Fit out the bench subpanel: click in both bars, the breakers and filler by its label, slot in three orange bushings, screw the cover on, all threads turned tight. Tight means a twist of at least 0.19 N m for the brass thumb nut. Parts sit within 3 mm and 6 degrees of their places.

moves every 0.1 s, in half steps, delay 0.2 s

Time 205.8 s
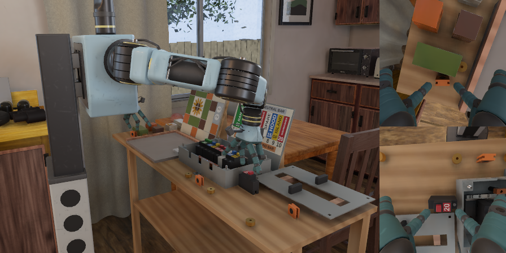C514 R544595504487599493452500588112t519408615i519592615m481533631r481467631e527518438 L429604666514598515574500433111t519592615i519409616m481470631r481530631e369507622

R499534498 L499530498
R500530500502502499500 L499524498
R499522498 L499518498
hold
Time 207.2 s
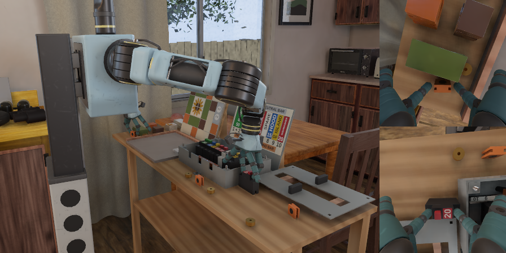C514 R544602504488599494454500589112t519408615i519592615m481528631r481472631e528520440 L429610666514598515574500433111t519592615i519409616m481470631r481530631e372508625

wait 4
Lm500510501r500489501
Lm500518496r500482496
Lm500518495r500482495
Lm500518494r500482494
Lm500518494r500482494
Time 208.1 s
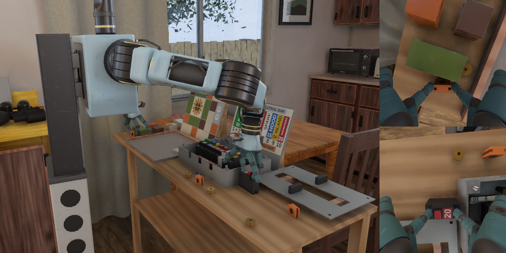C514 R544602504488599494454500589112t519408615i519592615m481527631r481473631e528520440 L429610666514598515574500433111t519592615i519409616m481478631r481522631e372508625

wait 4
R499478498
R499452498
R499410498
R499376498
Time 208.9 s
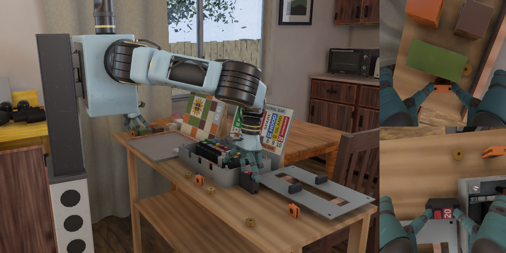C514 R544601504488599494454500589112t519408615i519592615m481527631r481473631e527519439 L429610666514598515574500433111t519592615i519409616m481478630r481522631e372508625

R499352498500492500500
R498348501500480500500
R502376516498444501500
R506412535498408501500e519464548
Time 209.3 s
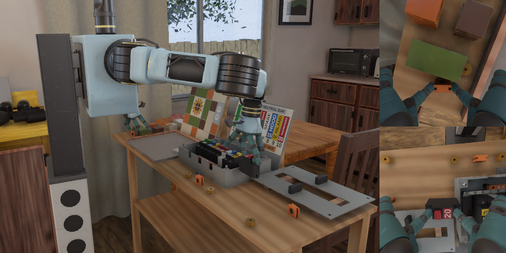C514 R544582505489599494453500588112t519408615i519592615m481527631r481473631e527512436 L429610666514598515574500433111t519592615i519409616m481478630r481522631e372508625

R510458555498380501500e525476566
R509492565498368501500
R511516566500364500500
R511528566500362500500
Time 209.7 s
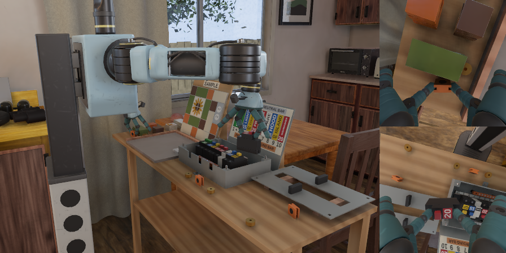C514 R545568510493599489417500556112t519408615i519592615m481527631r481473631e530508444 L429610666514598516574500433111t519592615i519409616m481478630r481522631e372508625

R510542562502362499500
R508560556502368499500
R505584541502398499500
R503602525502436499500
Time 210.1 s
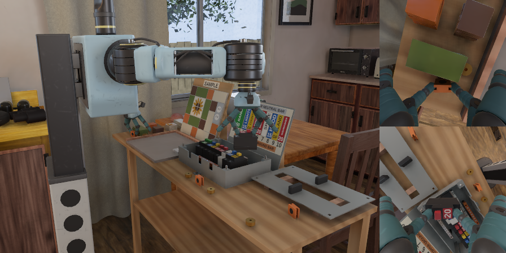C514 R547573521502599486401499483112t519408615i519592615m481527631r481473631e532510455 L429610666514598515574500433111t519592615i519409616m481478630r481522631e371508625

R501594512502468499500
R501574502
R499542498
R498520497
